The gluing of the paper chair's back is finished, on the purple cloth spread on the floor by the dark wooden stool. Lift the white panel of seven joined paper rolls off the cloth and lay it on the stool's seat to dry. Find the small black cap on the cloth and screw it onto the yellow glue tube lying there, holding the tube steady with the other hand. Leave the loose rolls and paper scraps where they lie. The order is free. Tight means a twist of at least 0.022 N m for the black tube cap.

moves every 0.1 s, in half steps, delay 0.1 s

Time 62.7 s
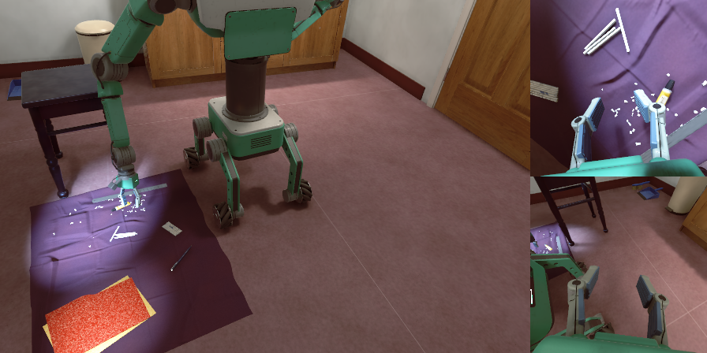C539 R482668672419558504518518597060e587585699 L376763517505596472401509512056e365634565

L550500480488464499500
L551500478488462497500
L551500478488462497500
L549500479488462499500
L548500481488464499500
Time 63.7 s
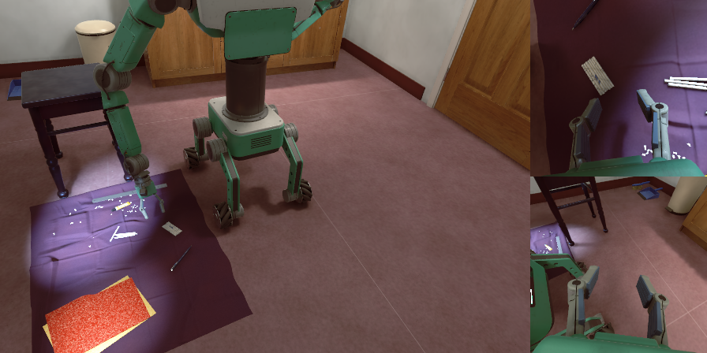C539 R482668672419558504518518597060e587585699 L403765506531588463417506444056e370639554

L549500479488464499500
L546500481488464497500
L544500482490468498500
L534500488492476498500
L522500493496484499500
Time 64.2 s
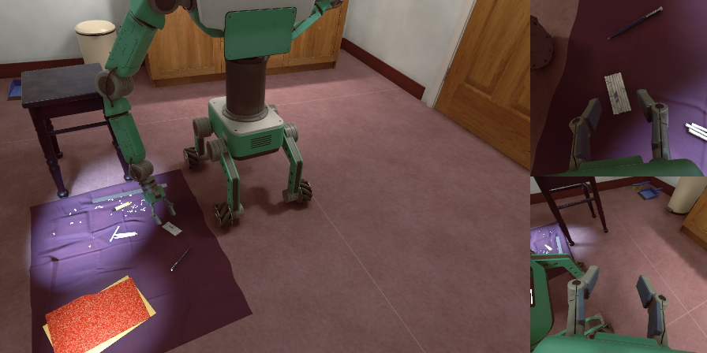C539 R482668672419558504518518597060e587585699 L415765501543583466438500422056e374641546

L511498497498492500500
L503498497
hold
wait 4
L500500500
hold
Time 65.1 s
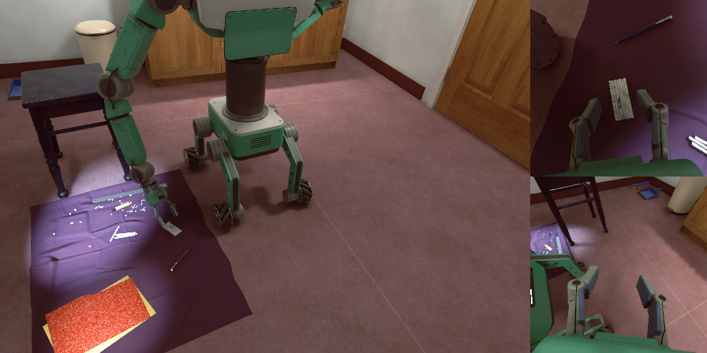C539 R482668672419558504518518597060e587585699 L416766501545583466440500420056e375642545

hold
hold
L505512497500498500493
L510526494500498500489
L510530492
L508526494
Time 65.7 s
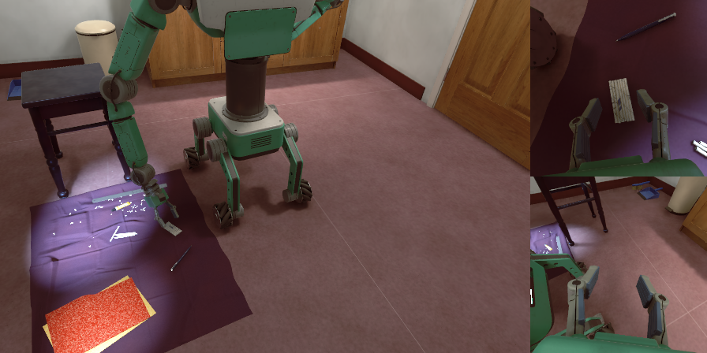C539 R482668672419558504518518597060e587585699 L418769500545583467441500419045e381645542

L505522495
L505520495
L505518497
L505514497
L502508499
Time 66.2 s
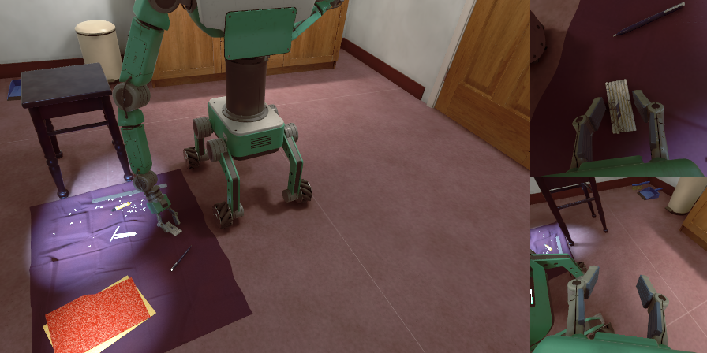C539 R482668672419558504518518597060e587585699 L419775499545583467441500419045e392649539

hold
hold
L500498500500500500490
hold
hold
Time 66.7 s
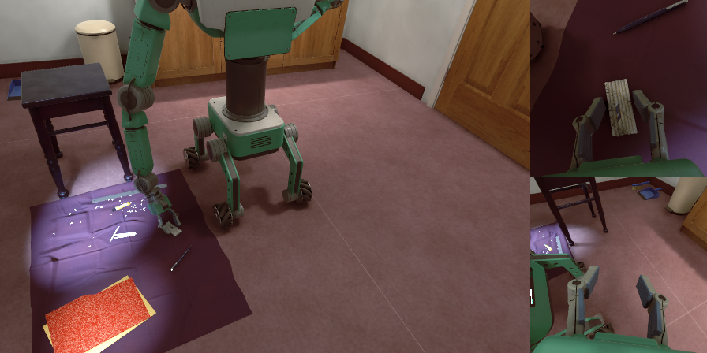C539 R482668672419558504518518597060e587585699 L419776499545583467441500419040e393650539

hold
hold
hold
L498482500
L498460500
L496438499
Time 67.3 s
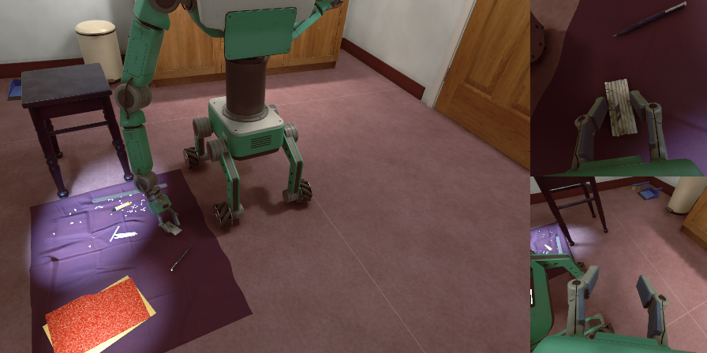C539 R482668672419558504518518597060e587585699 L419772499545583467441500419037e386647541

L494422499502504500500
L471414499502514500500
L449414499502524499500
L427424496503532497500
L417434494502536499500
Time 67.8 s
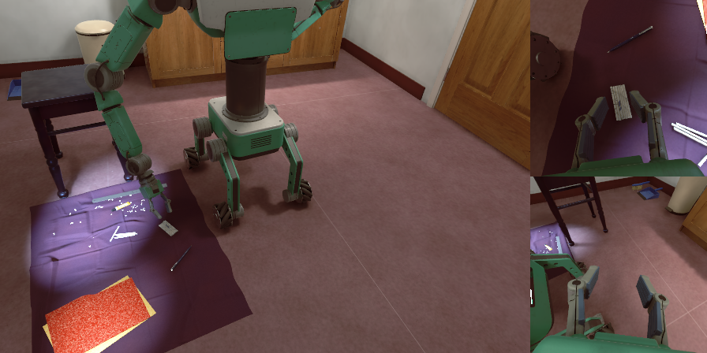C539 R482668672419558504518518597060e587585699 L409752499539584462429501429035e362632550

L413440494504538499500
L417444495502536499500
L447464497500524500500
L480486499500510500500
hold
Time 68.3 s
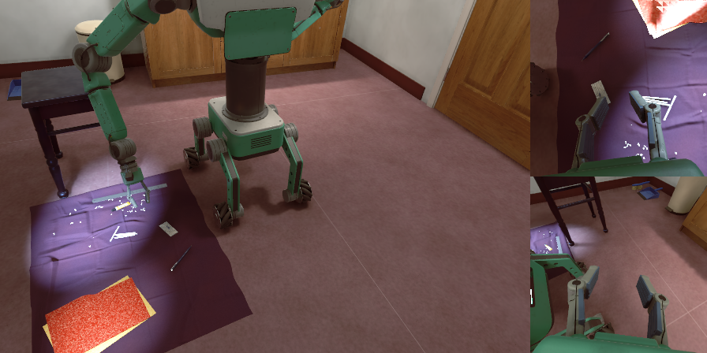C539 R482668672419558504518518597060e587585699 L393741498530585456415503448035e353623559

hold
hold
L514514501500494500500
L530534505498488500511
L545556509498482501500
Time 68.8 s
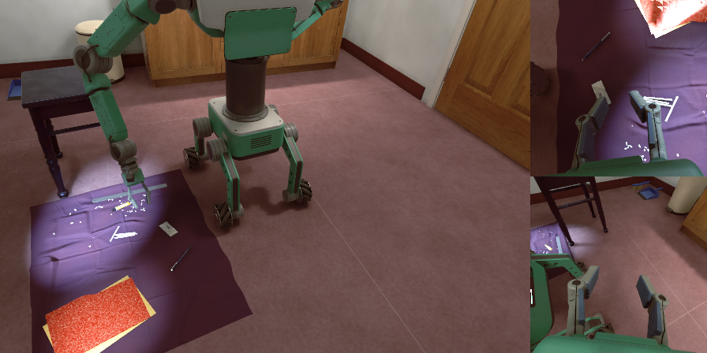C539 R482668672419558504518518597060e587585699 L396745498532584456417503445035e356626558

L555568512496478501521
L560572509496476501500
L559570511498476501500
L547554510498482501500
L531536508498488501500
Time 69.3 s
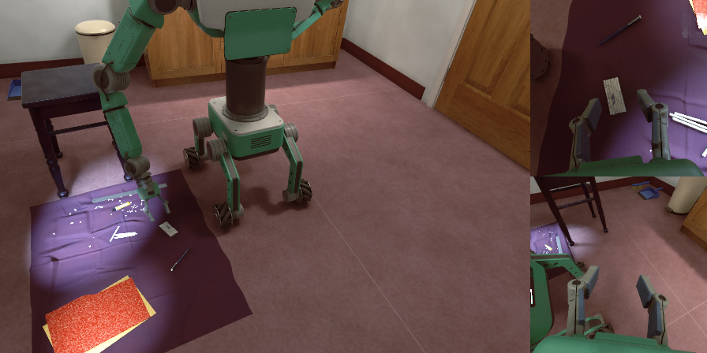C539 R482668672419558504518518597060e587585699 L411763501540583460429500430056e372640551

L514518503500494500500
L504504499
hold
hold
L505512497500500502494
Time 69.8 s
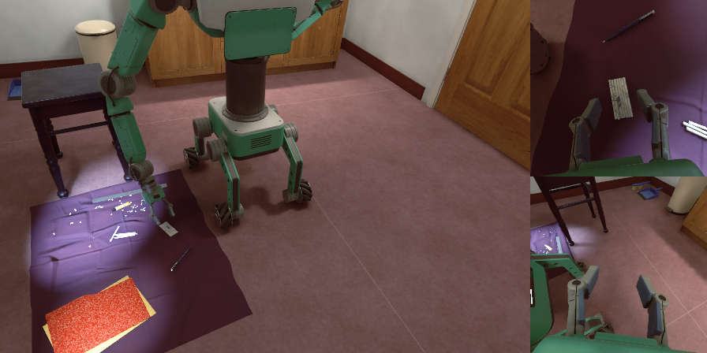C539 R482668672419558504518518597060e587585699 L412765501541583461431500428056e375642550

L510528492501500502489
L513534491
L509530490
L507526496
L505520495500500500500
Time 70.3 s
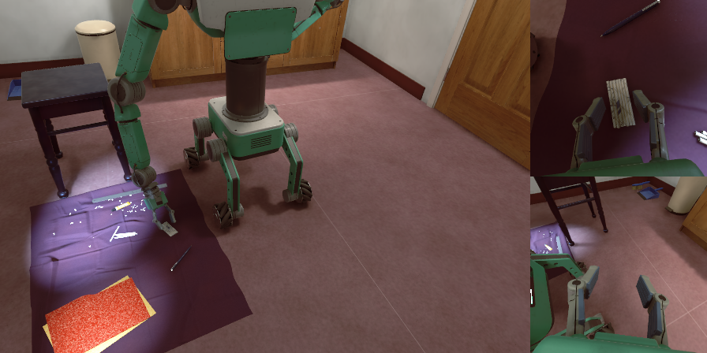C539 R482668672419558504518518597060e587585699 L415773499540583462431500428045e386647545

L503518497
L503516497
hold
L500502498
hold
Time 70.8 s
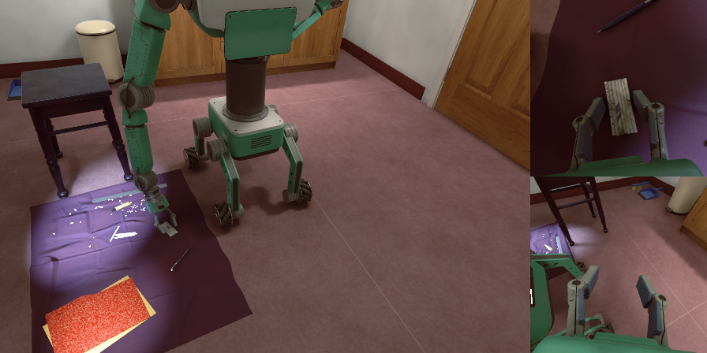C539 R482668672419558504518518597060e587585699 L415776499540583462431500427045e392650542

L500500500500500500490
hold
hold
hold
hold
hold
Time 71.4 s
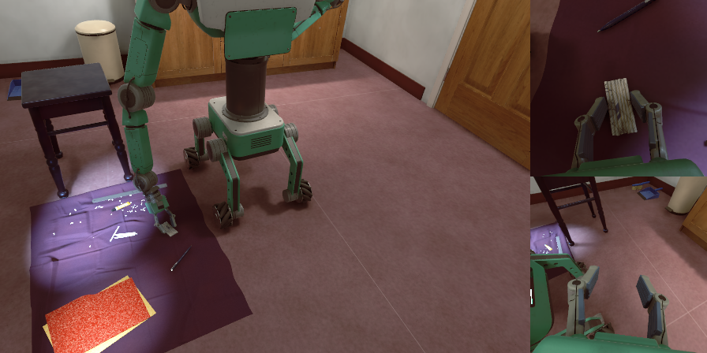C539 R482668672419558504518518597060e587585699 L415776499541583462431500427037e393650542

hold
L500500500500500500497
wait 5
L500482500
L500462498
L498438500
L494420499500502500500
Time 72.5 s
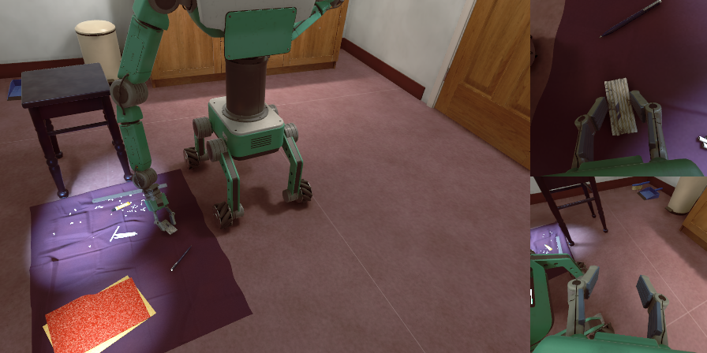C539 R482668672419558504518518597060e587585699 L415769498540583462431500428037e381645546

L469412498502512500500
L445414498502524499500
L424422497500532498500
L412430496500536498500
L404434494502538499500
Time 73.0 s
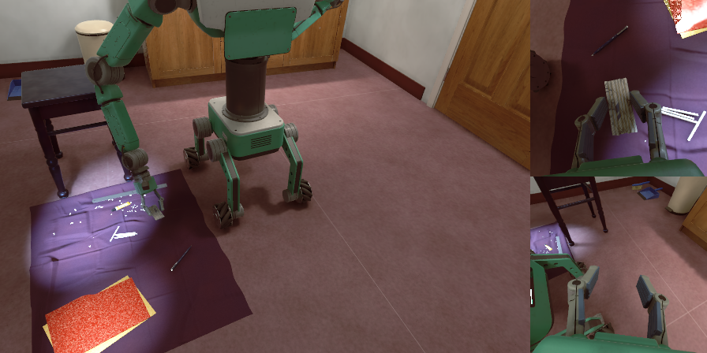C539 R482668672419558504518518597060e587585699 L401748498531584455417501444037e360631559

L406436495502540499500
L406436495502540499500
L404436496502540499500
L404436496502540499500
L405436499502540500500
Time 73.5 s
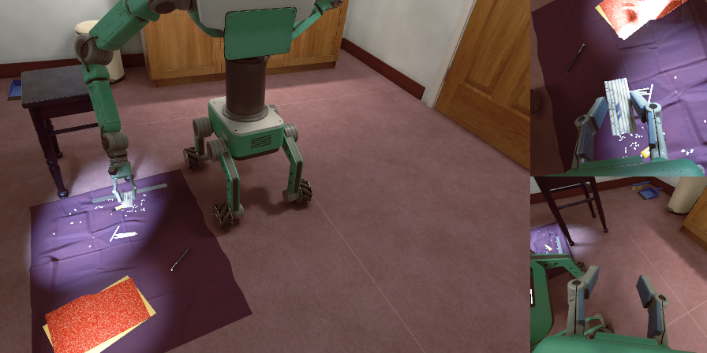C539 R482668672419558504518518597060e587585699 L376732497516585450403504477037e351617571

L407436499502540500500
L409436500502540500500
L412436505502540500500
L419436510502540500500
L426436514502540500500
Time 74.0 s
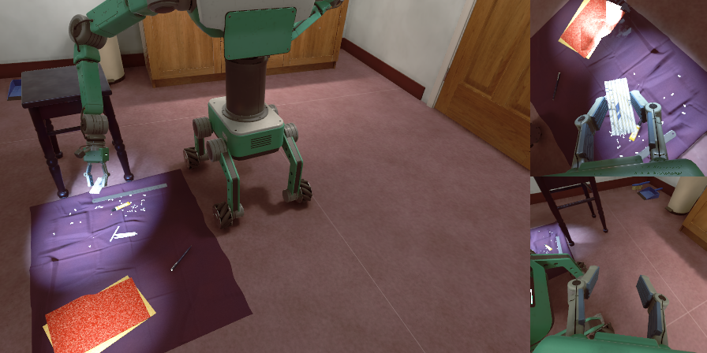C539 R482668672419558504518518597060e587585699 L353715498498586450401505512037e346605581

L432438518502540500500e499464543
L438438526500540500500e505468547
L443438531500538502500
L448438534501538502500
L453438538501540502500
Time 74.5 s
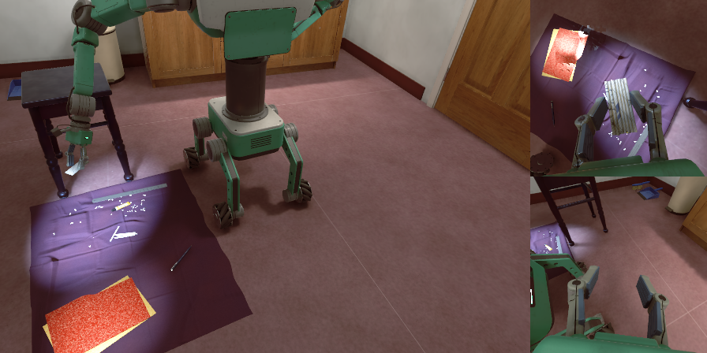C539 R482668672419558504518518597060e587585699 L337699505480587455412504546037e347596593

L460440544501540502500
L465440549501540502500
L472440553501538502500
L477440558500538502500
L482440562500538502500
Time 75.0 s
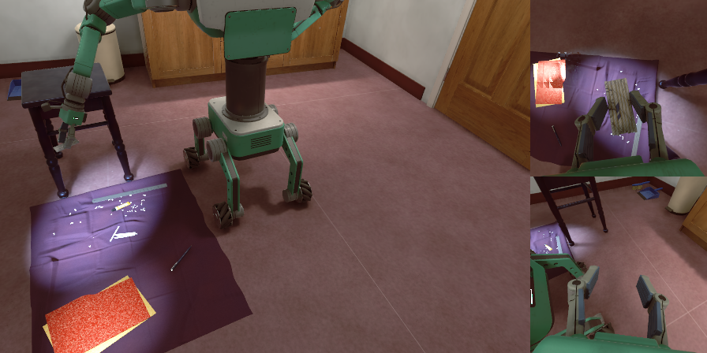C539 R482668672419558504518518597060e587585699 L328683519465587466434503575037e355591608

L487442567501540502500
L494442573501538504500
L499442578501538504500
L504444582501538504500
L508444584501540504500
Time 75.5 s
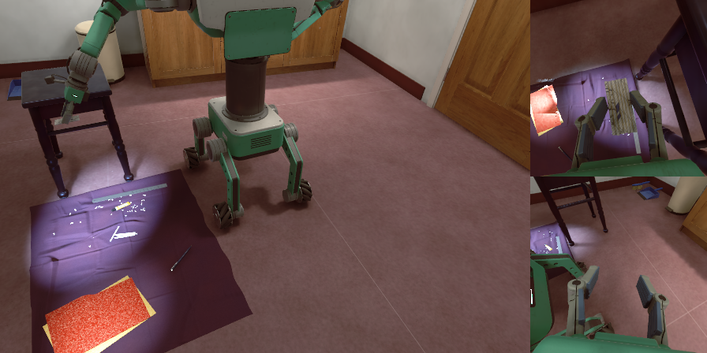C539 R482668672419558504518518597060e587585699 L326668539453586481464501593037e368585623

L509444587501540504500e560466550
L510444589501538504500
L511444587501538502500
L510444589501538502500
L504448592501538504500
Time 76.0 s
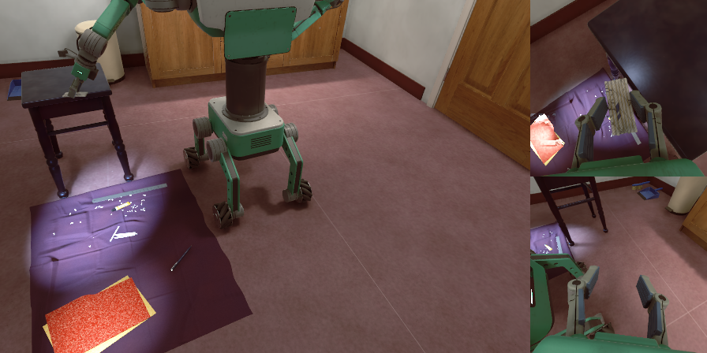C539 R482668672419558504518518597060e587585699 L329654563447585500499500600037e385575635

L493454595501538504500
L474464595501536502500
L456476594501534502500
L437492585500526502500
L424508574500518502500
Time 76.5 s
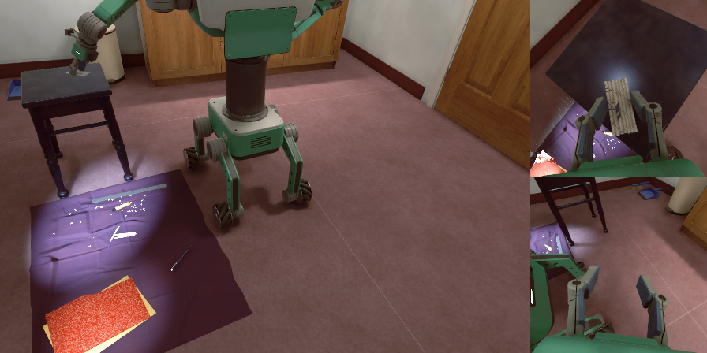C539 R482668672419558504518518597060e587585699 L320646588447583516530501595037e396567640

L418520556502512500500
L422524540502506500500
L438520526
L457516514
L478508505
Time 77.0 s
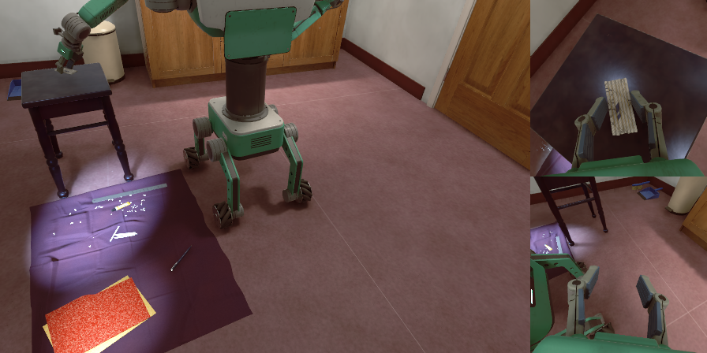C539 R482668672419558504518518597060e587585699 L302652598448583520535500594037e388569637

hold
hold
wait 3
L501496496
hold
hold
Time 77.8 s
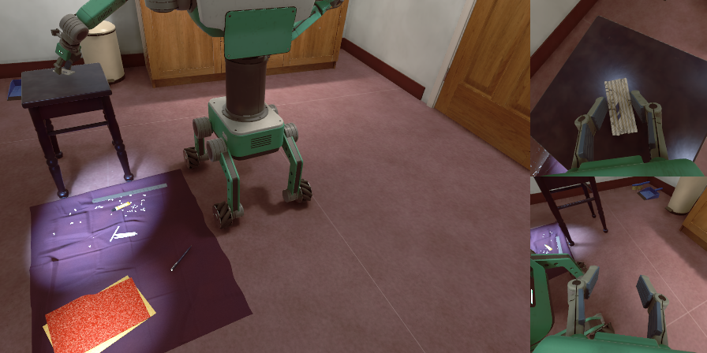C539 R482668672419558504518518597060e587585699 L302652598447583519535500594037e387569637

hold
L498514500
L496530501
L496534501
L498526500500502500500
